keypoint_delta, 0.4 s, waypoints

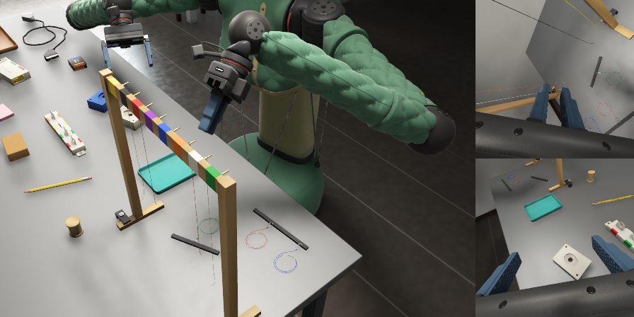R -325 702 1213, 23 58 -79, -95 -4 -30, 110. L -65 574 744, -41 67 -61, 31 74 60, 18. Camera 1658, 0 66 75, 100 1 0

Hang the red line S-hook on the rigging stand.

R500500500501500499500500500 L546553492517510505490517523
